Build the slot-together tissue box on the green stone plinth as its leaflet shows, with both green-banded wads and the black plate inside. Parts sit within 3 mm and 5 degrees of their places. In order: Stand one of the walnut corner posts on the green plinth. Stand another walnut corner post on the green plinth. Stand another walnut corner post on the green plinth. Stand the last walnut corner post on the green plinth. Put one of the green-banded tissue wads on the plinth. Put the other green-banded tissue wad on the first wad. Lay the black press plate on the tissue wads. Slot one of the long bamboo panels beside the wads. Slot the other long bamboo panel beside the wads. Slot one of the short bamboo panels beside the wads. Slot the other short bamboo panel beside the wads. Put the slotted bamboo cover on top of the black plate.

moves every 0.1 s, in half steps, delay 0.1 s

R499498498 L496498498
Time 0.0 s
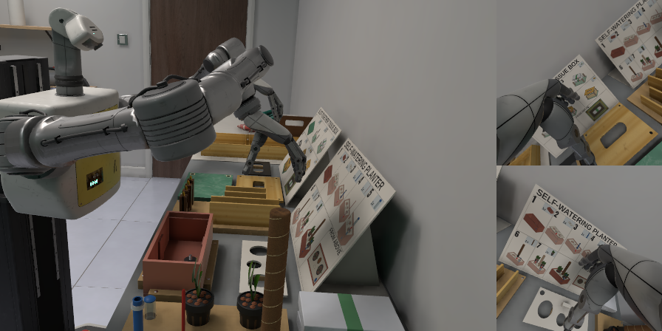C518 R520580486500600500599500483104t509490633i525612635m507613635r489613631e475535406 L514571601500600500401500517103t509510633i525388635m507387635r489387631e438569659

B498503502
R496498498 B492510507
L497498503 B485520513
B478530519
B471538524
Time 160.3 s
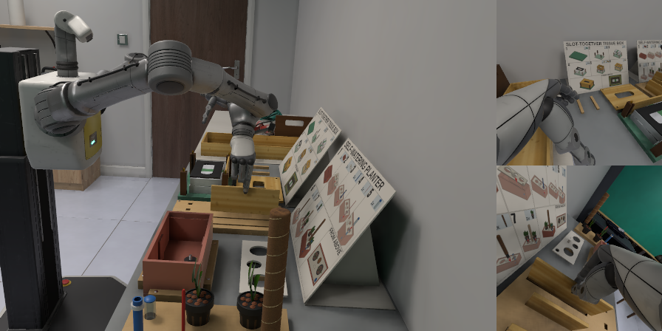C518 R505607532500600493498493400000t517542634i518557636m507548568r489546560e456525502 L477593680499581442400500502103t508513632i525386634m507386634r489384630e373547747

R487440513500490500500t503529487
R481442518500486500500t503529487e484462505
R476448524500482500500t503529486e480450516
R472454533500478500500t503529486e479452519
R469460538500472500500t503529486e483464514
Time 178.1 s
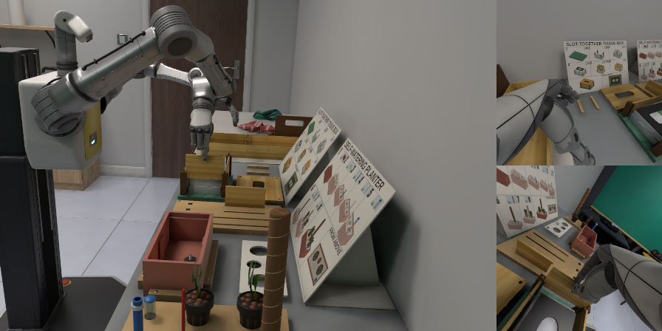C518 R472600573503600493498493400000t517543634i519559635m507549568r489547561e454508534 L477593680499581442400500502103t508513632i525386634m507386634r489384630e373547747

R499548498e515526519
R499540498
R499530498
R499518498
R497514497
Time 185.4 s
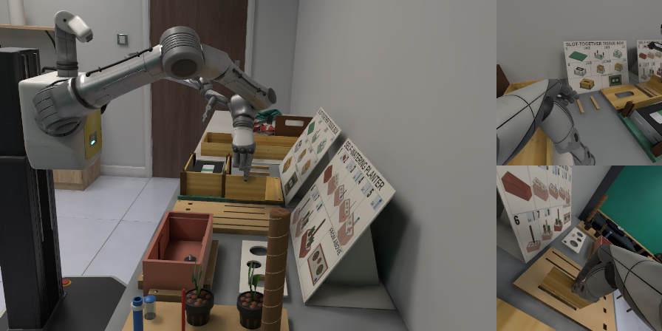C518 R505604555501600493498493400000t517544634i517560635m507549568r489547560e458516524 L477593680499581442400500502103t508513632i525386634m507386634r489384630e373547747

R493426513t503528486
R488428520t503528487
R484438528t503528487
R481446534t503528487
R479454540t503528487
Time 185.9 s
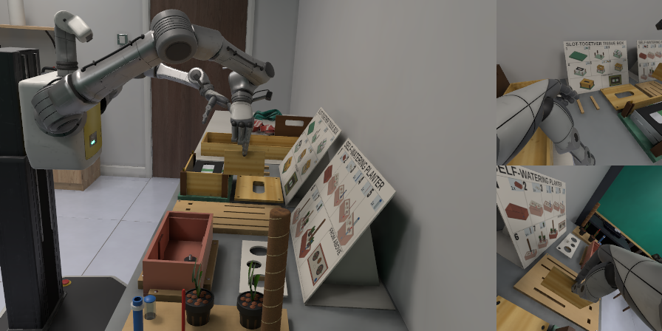C518 R503587560501600493498493400000t517544634i517560635m507549568r489547560e454508526 L477593680499581442400500502103t508513632i525386634m507386634r489384630e373547747

R475460549t503528487
R471468557498500501500t503528487
R466476563t503528487e494488556
R464484570t503528487e487482570
R462490574t503528487e485486574
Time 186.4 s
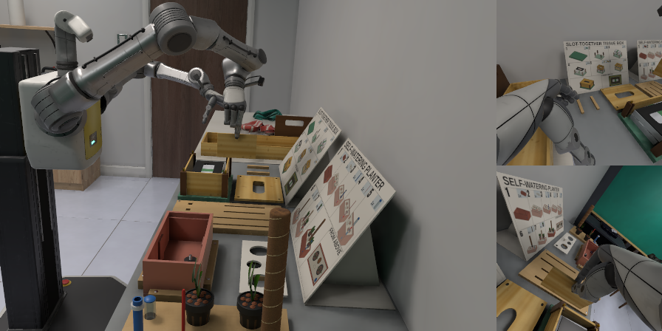C518 R495579577500600492498492400000t517544634i517560635m507549568r489547560e451502540 L477593680499581442400500502103t508513632i525386634m507386634r489384630e373547747

R460498578t503528487e491498572
R459504582t503528487
R455512588t503528487
R455516591t503528487
R453522592t503528487
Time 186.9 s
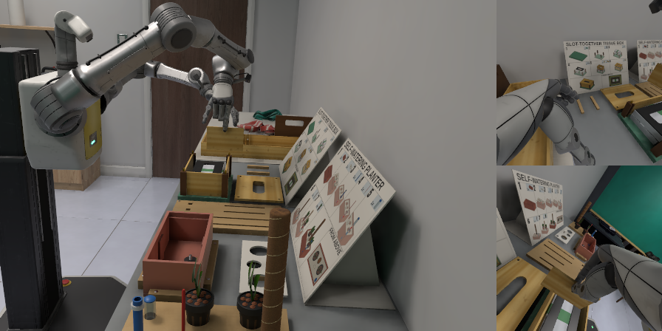C518 R484580601500600492498492400000t517544634i517560635m507549568r489547560e449504559 L477593680499581442400500502103t508513632i525386634m507386634r489384630e374547747

R453526592t503528487e490530586
R459526582500500500500t503528487e483526583
R464522570t503528487e482526574
R472518551t503528487
R479514535t503528487
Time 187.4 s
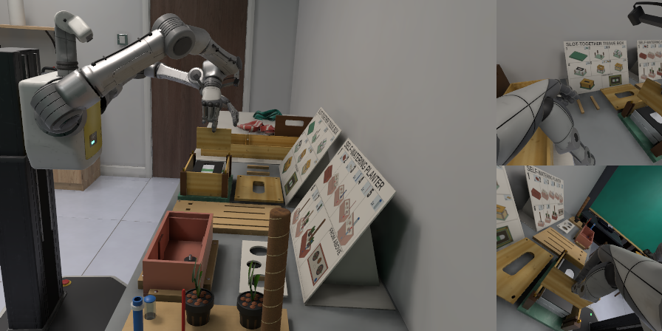C518 R474587621500600491498491400000t517544634i517559635m507549568r489547560e445509576 L477593680499581442400500502103t508513632i525386634m507386634r489384630e374547747

R488506517t503528487
R495500504t503528487
Rt503528487
Rt503528487
Rt503528487
Rt503528487
R497500497499498498500t503528487
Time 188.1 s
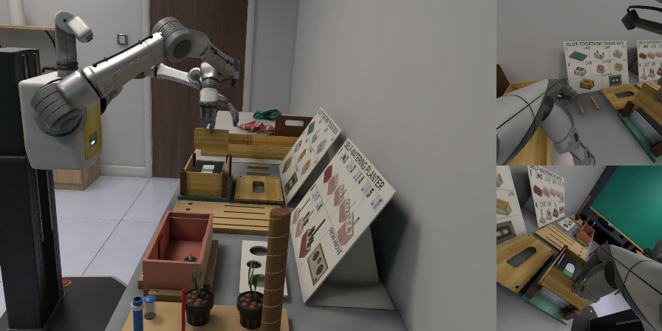C518 R473588625500600492498492400000t517544634i517560635m507549568r489547560e444511580 L477593680499581442400501502103t508513632i525386634m507386634r489384630e374547747

R497502497t503528487
R499502498499498498500t503528487
R499504498t503528487i506471485
R497504497t503528487
R497506497t503528487
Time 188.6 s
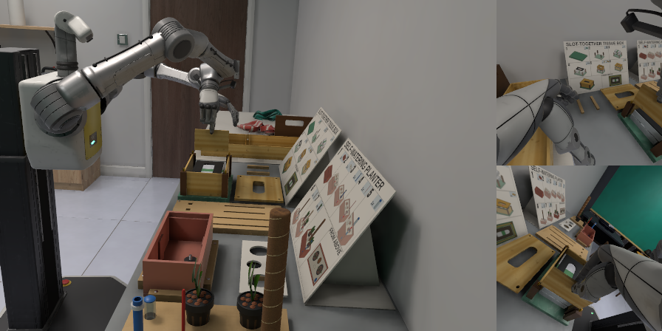C518 R473589625501600491499491400000t517544634i518559635m507549568r489547560e444512581 L477593680499581442400500502103t508513632i525386634m507386634r489384630e374547747

R497508497t503528487
R497508497t503528487
R497508497t503528487
R499508498t503528487
R499508498t503528487
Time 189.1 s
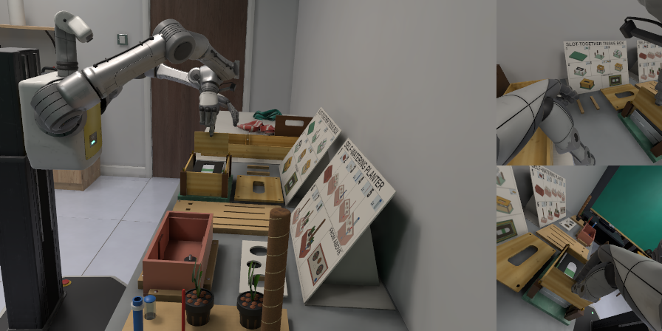C518 R473592625501600491499491400000t517544634i518559635m507549568r489547560e445513581 L477593680499581442400501502103t508513632i525386634m507386634r489384630e374547747

R497508497t503528487
R497508497t503528487
Rt503528487
Rt503528487
Rt503528487
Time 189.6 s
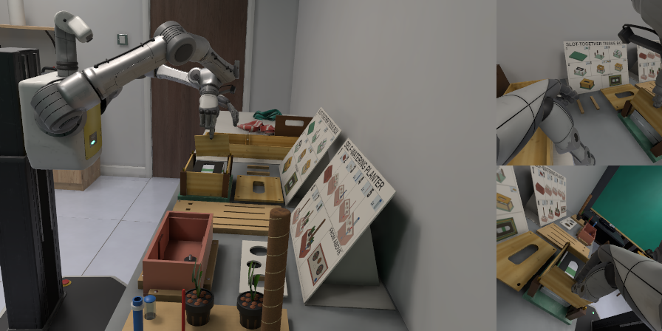C518 R473594625501600491499491400000t517544634i518559635m507549568r489547560e445514581 L477593680499581442400501502103t508513632i525386634m507386634r489384630e374547747

Rt503528487
Rt503528487
R497492497t503528487
R497484497t502528487
R497480497t502528487
R497482497t502528487
R499488498t502528487
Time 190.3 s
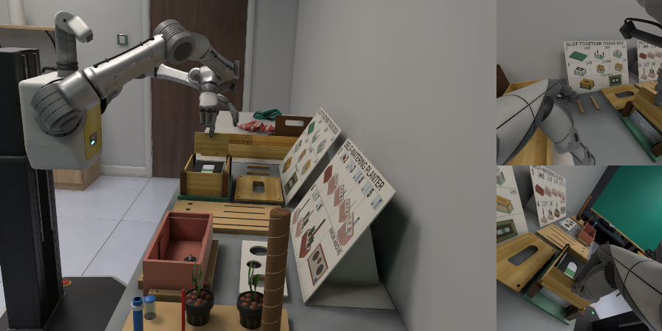C518 R473591624501600491499491400000t517544634i518559635m507549568r489547560e445513581 L477593680499581442400500502103t508513632i525386634m507386634r489384630e374547747

Rt502528487
Rt502528487
Rt502528487
Rt502528487
Rt502528487
R496498495t502528487
Rt502528487
Rt502528487
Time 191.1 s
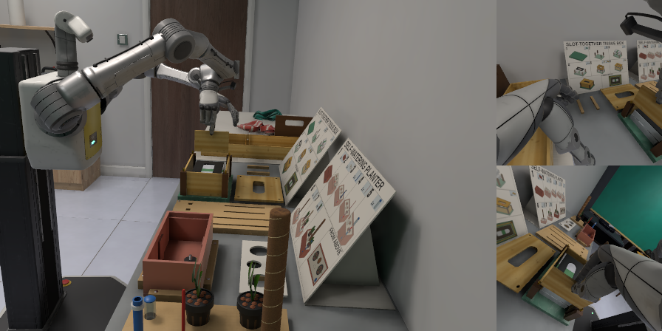C518 R473590624501600491499491400000t517544634i518559635m507549568r489547560e445512581 L477593680499581442400500502103t508513632i525386634m507386634r489384630e374547747

Rt502528487
Rt502528487
Rt502528487
R497500497t502528487
R499502498498502501500t502528487
R499504498t502528487
R499506498t502528487
R497508497t502528487
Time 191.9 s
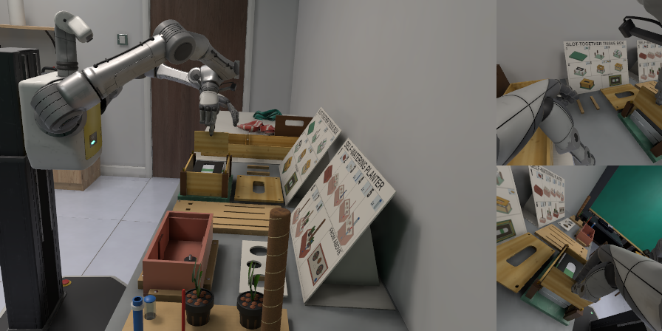C518 R473591625500599490498490401000t517544634i518559635m507549568r489547560e445513581 L477593680499581442400500502103t508513632i525386634m507386634r489384630e374547747

R497508497t502528487
R497508497t502528487
R497508497t502528487
R497506497t502528487
Rt502528487
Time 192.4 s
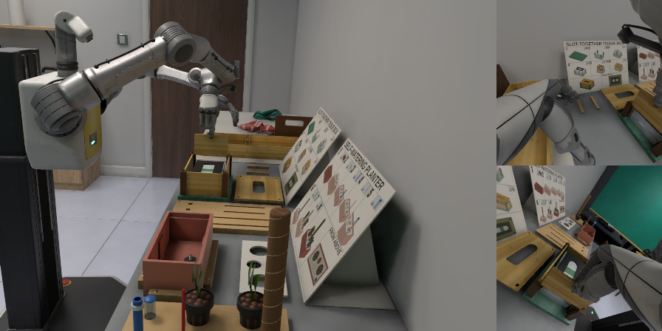C518 R473594624500599490498490401000t517544634i518559635m507549568r489547560e446514582 L477593680499581442400501502103t508513632i525386634m507386634r489384630e374547747

Rt502528487
Rt502528487
Rt502528487
R499506498t502528487
R499518498t502528487
R499532498t502528487
R497540497t502528487
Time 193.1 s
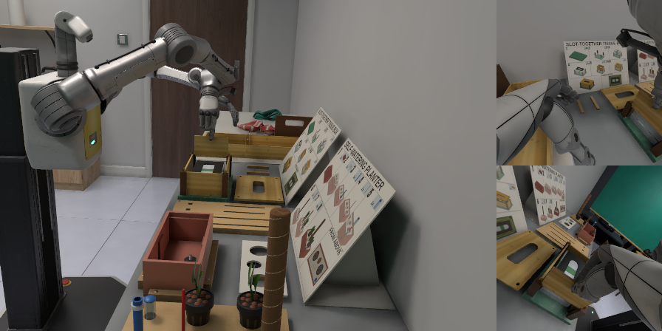C518 R473597624500599490498490401000t517544634i518559635m507549568r489547560e447517582 L477593680499581442400501502103t508513632i525386634m507386634r489384630e374547747

R497544497t502528487e506524513
R497548497t502528487
R499544498502500499500t502528487
R499534498t502528487
R499522498t502528487
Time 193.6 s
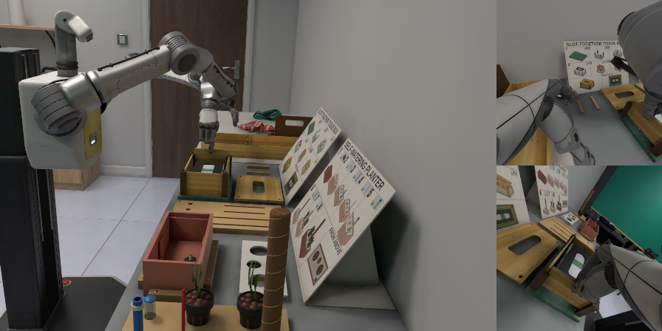C518 R473609624500599490498490401000t517544634i518559635m507549568r489547560e449523584 L477593680499581442400501502103t508513632i525386634m507386634r489384630e374547747

R497516497t502528487
R497510497t502528487
Rt502528487
Rt502528487i506470484
Rt502528487
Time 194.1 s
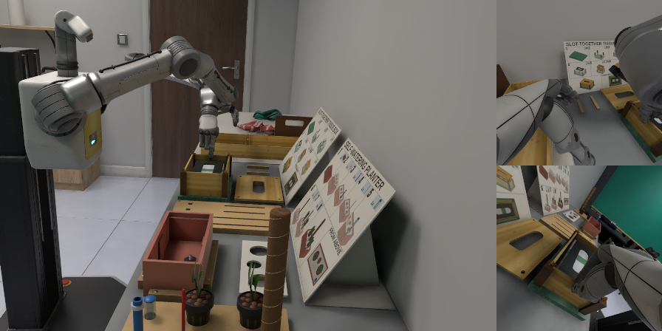C518 R473613624501600490498490401000t517544634i518559635m507549568r489547560e449524585 L477593680499581442400501502103t508513632i525386634m507386634r489384630e374547747

Rt502528487
Rt501514495i503484494
Rt500501500i499500500
Rt500499500i499500500
Ri499500500
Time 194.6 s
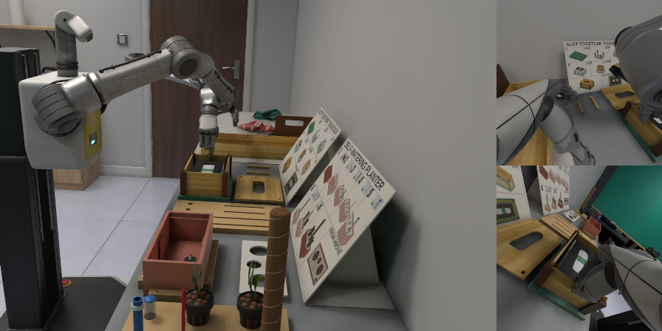C518 R473612624501600490498490401000t517543634i518560635m507549568r489547560e449524585 L477593680499581442400501502103t508513632i525386634m507386634r489384630e374547747

Rt500500499i500500499
Rt500500499i500501499
Rt500497499i500504499
Rt499496500i499505500
Ri499503500m500500501r500499501
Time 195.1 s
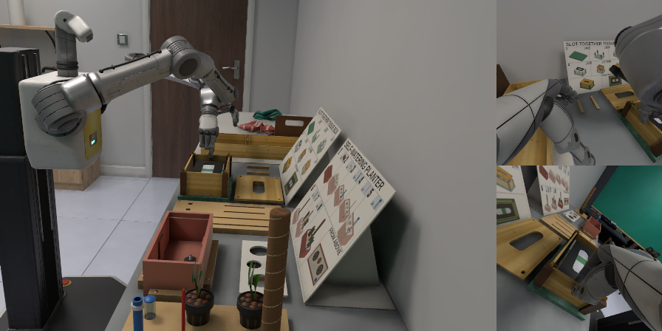C518 R473612624501600490498490401000t517540633i517564635m507549567r489547560e449524585 L477593680499581442400500502103t508513632i525386634m507386634r489384630e374547747

Rt500497501m500499505r500498505
R497488497i500500501m500499504r501497507
R497470497m500499508r501498507
R497458497m500500505r500499506
R497458497m500500503
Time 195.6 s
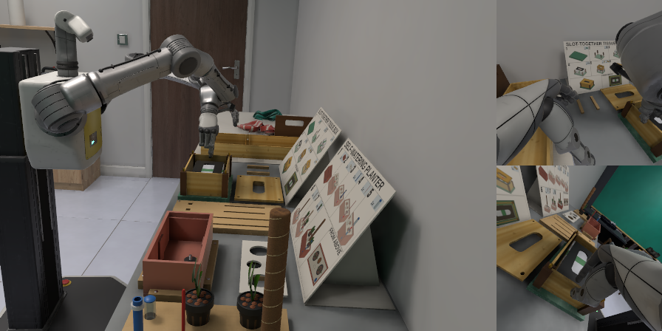C518 R473608624501600490498490400005t516536634i517566636m507547575r489544568e448521584 L477593680499581442400500502103t508513632i525386634m507386634r489384630e374547747

R499470498m500500502r500500502
R499484498m500500502
Rm500500502
Rm500500502
Rm500500502
Rt500498500i500502500m500500502
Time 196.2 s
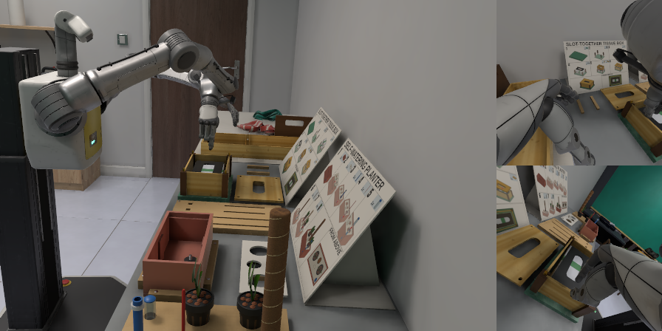C518 R473603624501600490498490400005t516536634i517566636m507547579r489544571e448519583 L477593680499581442400500502103t508513632i525386634m507386634r489384630e374547747

Rt498489502i500514502m499498511r500499506
Rt495473502i502528502m498511534r499502528
Rt494466500i505535500m497539549r498523552
Rt495468497i504527498m498561540r497562551
Rt497479496i506518497m502553518r500560529
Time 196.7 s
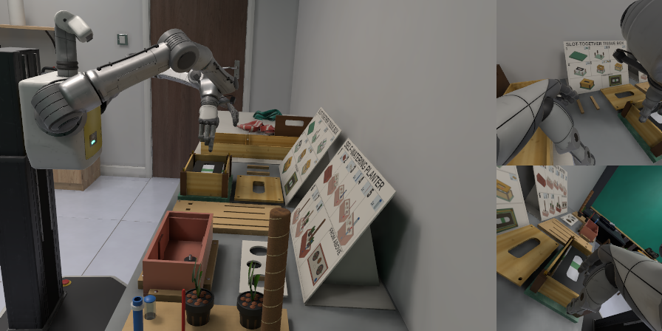C518 R473604624501600490498490400077t510500635i521603637m504584632r487569627e448519583 L477593680499581442400501502103t508513632i525386634m507386634r489384630e374547747

Ri504509498m502527503r502538505
Rm502510500r502517498
Rt500499500
R502494496500496500500t501507501i500497501m500495500r500497499
R507488492500490500500t502510501i500493500m500491499r500490500
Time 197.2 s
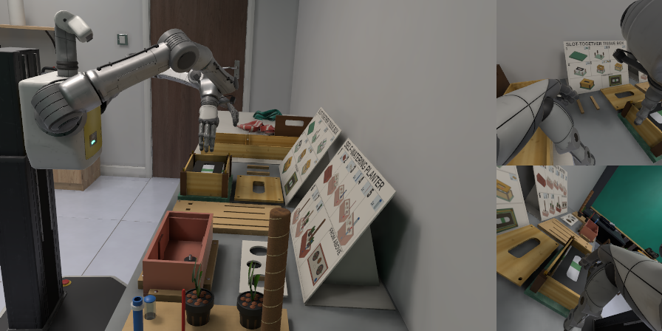C518 R473603624501599490499490400104t509491633i525612635m506611636r489610632e448519583 L477593680499581442400500502103t508513632i525386634m507386634r489384630e374547747

R513482487501482502500t502512500i500490500m500489499r500489500
R516476482501474502500t502510500i500491499m500490500r500490500
R519472479501468502500t501505500i500491500m500494501r500496500
R524470478503464500500t501505500i500495500m500495500r500495500
R525470477501464502500t500501500i500499500m500499500
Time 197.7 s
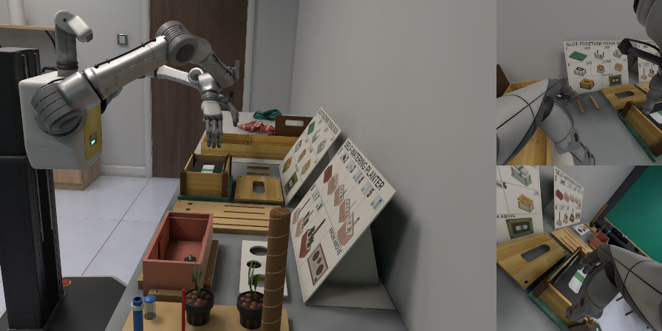C518 R478598621501600491521491403076t511505634i525597635m506598636r489597631e447514578 L477593680499581442400501502103t508513632i525386634m507386634r489384630e374547747

R525470477501464502500t500509500i500496500m500498500e493468469
R525472477501464502500t500502500i500498500e494468467
R525474477503462500500t500504500i500498500
R525476477503462500500t500498500i500499500m500498500
R525478474501464502500
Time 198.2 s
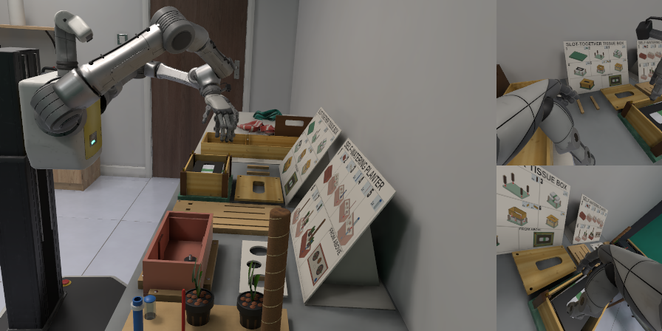C518 R485591615502600494553494415068t512511634i525594635m506595635r489594631e446504568 L477593680499581442400501502103t508513632i525386634m507386634r489384630e374547747

R525482474501464502500
R525484477501464502500
R525486477503464500500
R525490477503464500500
R525494477501464502500
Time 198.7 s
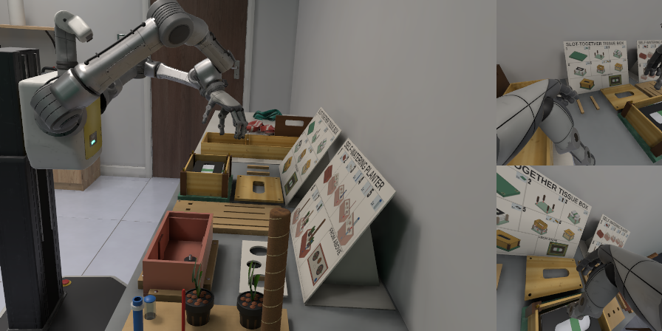C518 R492587610502600496579496438068t512509634i525593635m506594635r489594631e447500555 L477593680499581442400501502103t508513632i525386634m507386634r489384630e374547747

R525500477503464503500
R527506476504462502500
R527512476503462500500e510510448
R522520477503466500500e512514457
R521526481503470500500
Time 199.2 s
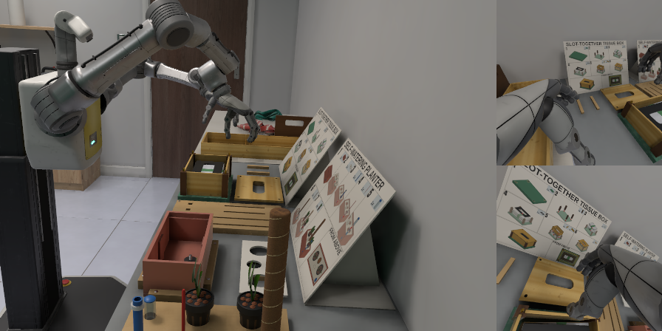C518 R500590603501600498596498471068t512509634i525593635m506594635r489594631e449501537 L477593680499581442400500502103t508513632i525386634m507386634r489384630e373547747

R519534482501474502500
R517542483501478502500
R514554486503480500500
R511570486503480500500
R510580487501484502500
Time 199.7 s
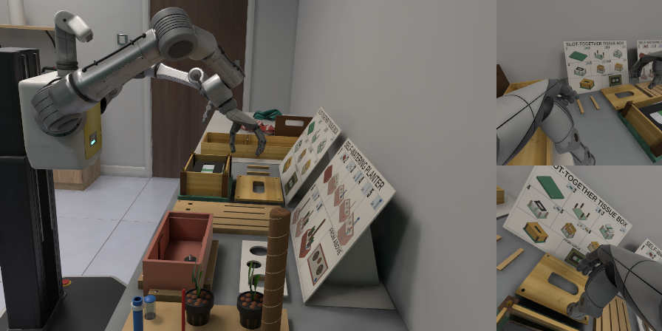C518 R505601600500600499600500491068t512509634i525593635m506594635r489594631e453507531 L477593680499581442400501502103t508513632i525386634m507386634r489384630e373547747

R505582491503490500500
R502572496502494499500e523540515
R500554497e515528519
R499532498
R497512497
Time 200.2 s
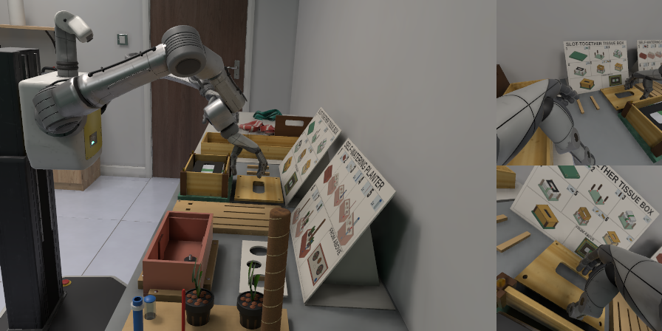C518 R506620599500600500600500498068t512509634i525593635m506594635r489594631e459517532 L477593680499581442400500502103t508513632i525386634m507386634r489384630e373547747

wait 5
R497498500
hold
R499498498
hold
hold
R497512497
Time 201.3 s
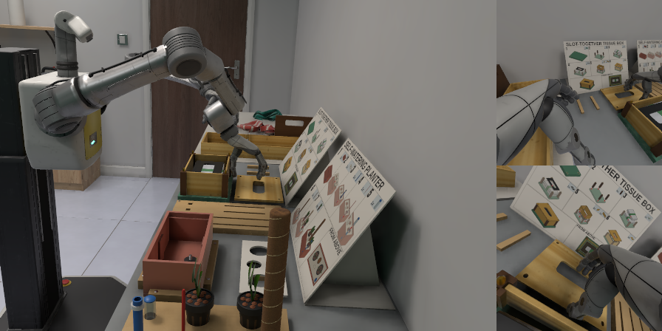C518 R506621599500600500600500498068t512509634i525593635m506594635r489594631e460518532 L477593680499581442400500502103t508513632i525386634m507386634r489384630e373547747

R497526497
R497534497
R497534497
R497532497
R497526497
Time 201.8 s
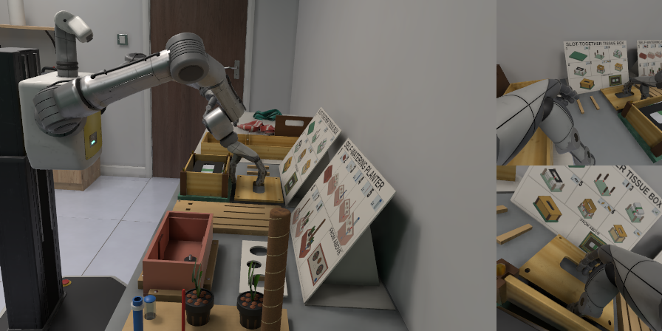C518 R506627599500600500600500498068t512509634i525593635m506594635r489594631e462522534 L477593680499581442400500502103t508513632i525386634m507386634r489384630e373547747

R497514497
hold
R497500500t500498500
Rt500499500i500498500m500498500r500499500
Rt500499500i500495500m500495500r500495500
Rt500499500i500495500m500495500
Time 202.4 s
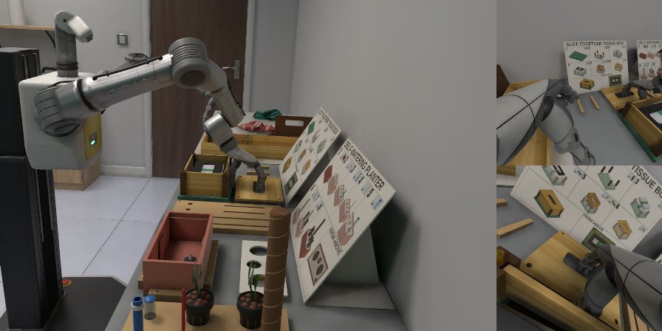C518 R506631599500600500600500498066t512510634i525593635m506593635r489594631e463524535 L477593680499581442400501502103t508513632i525386634m507386634r489384630e373547747

Ri500495500m500495500r500495500
Ri500495500m500495500r500495500
Ri500495500m500495500r500495500
Ri500495500m500495500r500495500
Rt500499500i500495500m500495500r500495500
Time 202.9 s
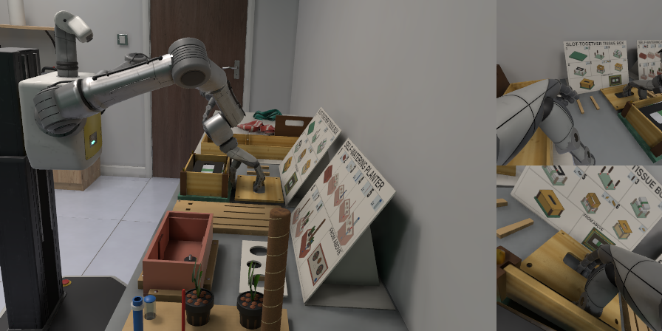C518 R506631599500600500600500498057t512510634i525584635m506584635r489585632e463524535 L477593680499581442400500502103t508513632i525386634m507386634r489384630e373547747

Rt500506500i500498500m500499500r500494500
Rt501519499i500492499m500497499r500497499
Rt502532495i499486497m500494498r500496499
Rt503534493i499484496m500492497r500495499
Rt503535493i499481496m500489497r500495499
Rt503534493
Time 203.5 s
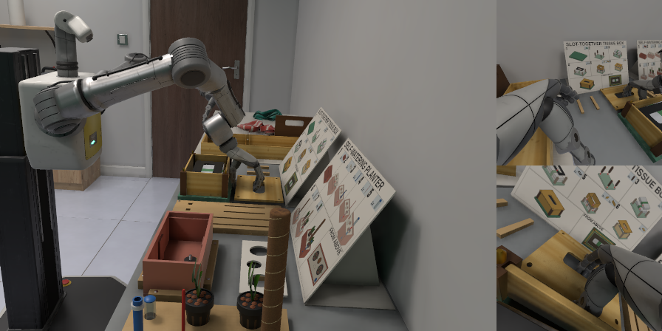C518 R506631599500600500600500498053t512513634i525582635m507582635r489582631e463524535 L477593680499581442400500502103t508513632i525386634m507386634r489384630e373547747

Rt503534493
Rt503534493i498481496
Rt503534493
R499496498t503534493
R499482498t503534493
R499464498t503534493
R497454497t503534493
R497448497t503534493
R500444497t503534493
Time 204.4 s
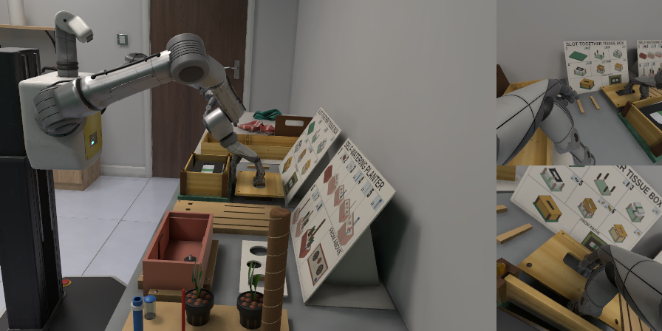C518 R506624599500600500600500498053t512513634i525582635m507582635r489582631e460519532 L477593680499581442400500502103t508513632i525386634m507386634r489384630e373547747

R503446497t502534493
R502450499t502534493e488476494
R494456499t502534493e489478496
R483452498t502534493e485474491
R473446499t502534493e481470489
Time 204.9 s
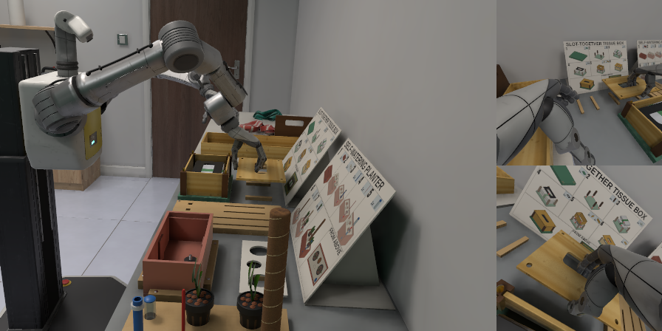C518 R506611599500600500600500498053t512513634i525582635m507582635r489582631e457512529 L477593680499581442400500502103t508513632i525386634m507386634r489384630e373547747

R463446499t502534493e478466489
R455452498t502534493e479468494
R448462499t502534493e479470496
R439472501t502534493e480472501
R428484499t502534493e483474504
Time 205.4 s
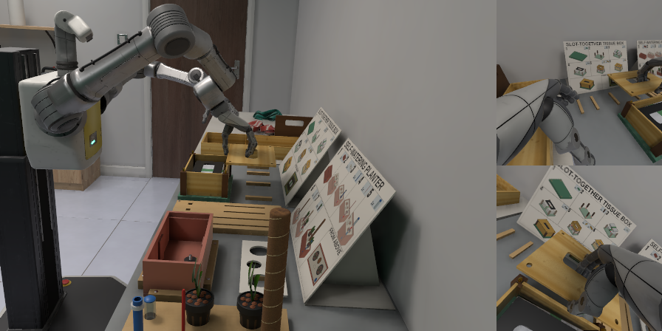C518 R495600599500600500600500498053t512513634i525582635m507582635r489582631e450502527 L477593680499581442400500502103t508513632i525386634m507386634r489384630e373547747

R419492499t502534493e483476508
R412504499t502534493e485480517
R408514500t502534493e489484527
R412518499t502534493e494488533
R422520499t502534493e498492535
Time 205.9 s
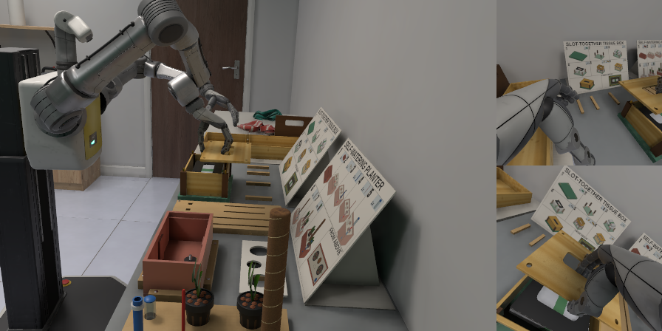C518 R475600599501600500600499498053t512513634i525582635m507582635r489582631e446497530 L477593680499581442400500502103t508513632i525386634m507386634r489384630e373547747

R440518499t502534493m500490498e500498531
R459514500t502534493e499500524
R479506499t502534493
Rt502534493
Rt502534493
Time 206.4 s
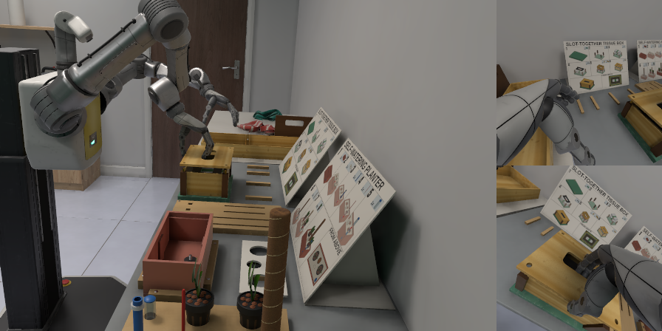C518 R461604600500600500600500498053t512513634i525582635m507582635r489582631e445496537 L477593680499581442400500502103t508513632i525386634m507386634r489384630e374547747

Rt502534493
R497498497t502534493
R496502498t502534492
R496506498t502534492
R497508497t502534493
R497506497t502534493
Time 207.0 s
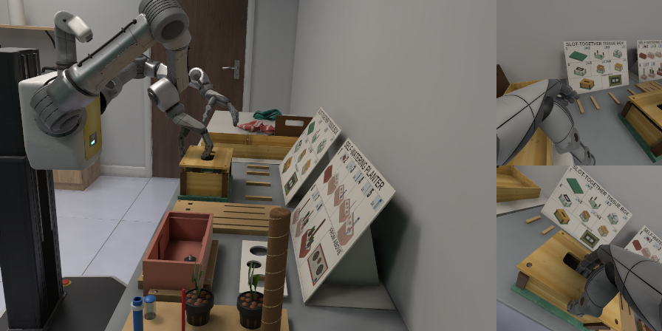C518 R461605600500600500600500498053t512513634i525582635m507582635r489583631e446496537 L477593680499581442400501502103t508513632i525386634m507386634r489384630e374547747

R499506498t502534493
R499508498t502534493
R499508498t502534493
R497508497t502534493
R497508497t502534493
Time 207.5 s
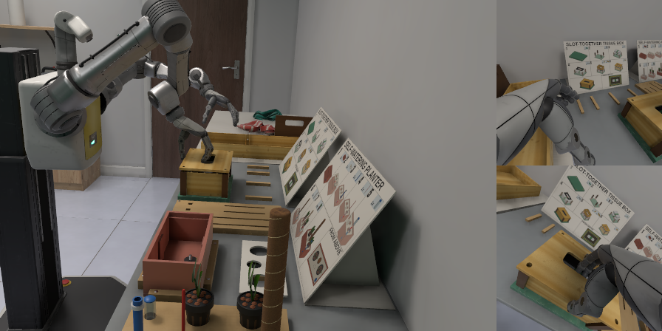C518 R461608600500600500600500498053t512513634i525582635m507582635r489583631e447498538 L477593680499581442400500502103t508513632i525386634m507386634r489384630e374547747

R497506497t502534493
R499502498t502534493
Rt502534493
Rt502534493
Rt502534493
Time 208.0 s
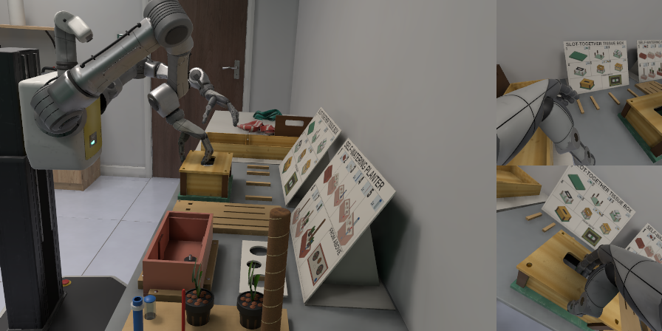C518 R461610600500600500600500498053t512513634i525582635m507582636r489583631e448499539 L477593680499581442400500502103t508513632i525386634m507386634r489384630e374547747

R497500497t501526496i499486498m499492499r500496499
Rt500509499i500495499m500497499r500499500
Rt500499500i500501500m501500500r500501500
Rm500501500
Ri500501500m500501500r500501500
Rt500500499i500501500m500501500r500501500
Rt500498500i500503500m500503500r500503500
Rt499496500i500507500m500507500r500507500
R499498498i500508500m500508500r500508500
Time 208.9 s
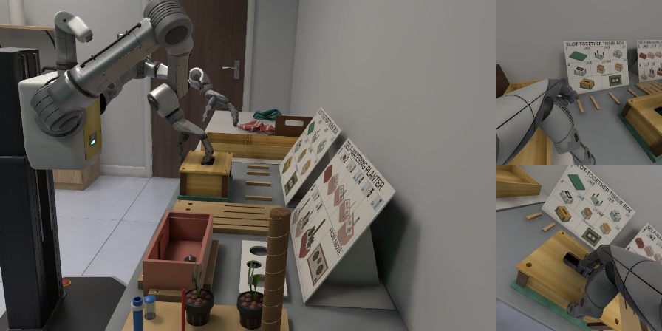C518 R461610599500600500600500498063t512508634i525587635m507587636r489587631e448499539 L477593680499581442400500502103t508513632i525386634m507386634r489384630e374547747

Rt500499500
Rt500502500
hold
hold
R499480498
R499462498
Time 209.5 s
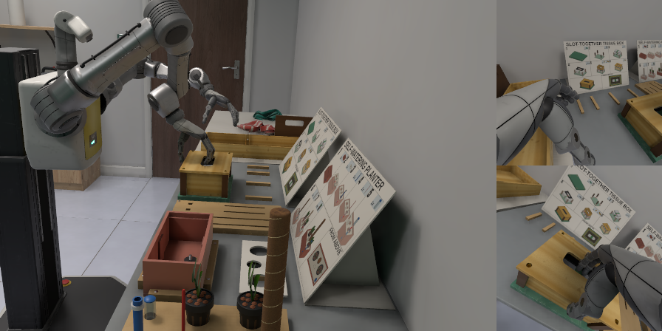C518 R461608600500600500600500498068t512509634i525593635m507593636r489593631e447498539 L477593680499581442400500502103t508513632i525386634m507386634r489384630e374547747

R496450498
R496448495
R500448484e475474463
R503450469e473474450
R504454445
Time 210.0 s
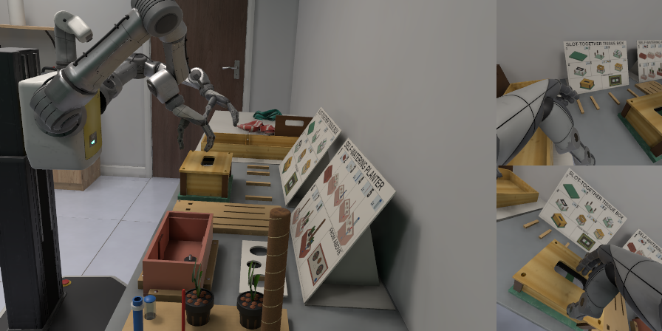C518 R461596598500600500600500498068t512509634i525593635m507593636r489593631e442492532 L477593680499581442400501502103t508513632i525386634m507386634r489384630e374547747

R505458424
R508466411
R509472406
R509478403e455514390
R508480401e449520392
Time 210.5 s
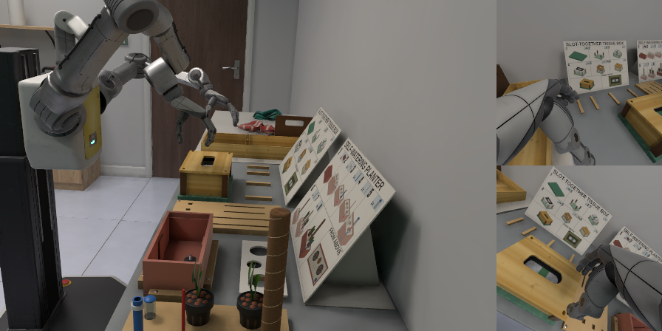C518 R464587574500600501600500498068t512509634i525593635m507593636r489593631e430492499 L477593680499581442400501502103t508513632i525386634m507386634r489384630e374547747

R508482401e446530392
R507484404e441538396
R506486413e444540409
R506486425e451538427
R505490442
